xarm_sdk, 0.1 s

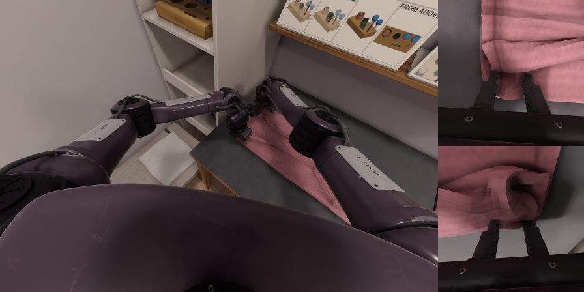R 733 -131 18, 47 -28 -84, 52 85 0, 32. L 524 -9 18, 23 -13 -96, -52 -86 -1, 33. Base. Head 11 62. Camera 119 14 660, 46 9 -88, 20 -98 0
right.set_servo_cartesian([733.2, -130.7, 18.2, 179.9, 33.0, 148.4])
right.set_gripper_position(246)
left.set_servo_cartesian([524.4, -8.5, 17.7, -179.6, -15.5, -31.3])
left.set_gripper_position(251)
base.move(0.0, 0.0, 0.0)
head.move(11.4, 61.9)

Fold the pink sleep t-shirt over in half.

right.set_servo_cartesian([730.9, -133.7, 15.8, 180.2, 33.0, 148.5])
right.set_gripper_position(194)
left.set_servo_cartesian([523.5, -11.6, 13.8, -179.8, -15.4, -31.3])
left.set_gripper_position(206)
base.move(-0.2, 0.1, 0.0)
